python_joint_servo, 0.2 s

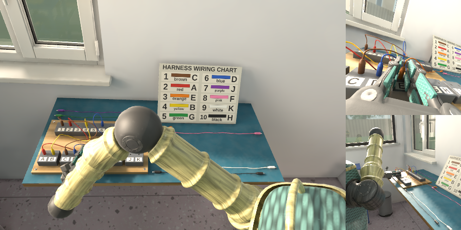R joints 129 -16 22 100 -96 -95 -28, 798 -109 75, 49 -87 0, -87 -49 -1, 18. Torso joints 465. Base. Camera 204 245 931, 37 -62 -69, -81 -58 10
arm.servo_j([2.252, -0.275, 0.381, 1.740, -1.684, -1.658, -0.492])
arm.gripper.move(0.018)
torso.move(0.465)
base.move(0.000, 0.000, 0.000)

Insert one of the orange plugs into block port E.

arm.servo_j([2.253, -0.276, 0.382, 1.741, -1.683, -1.658, -0.491])
arm.gripper.move(0.026)
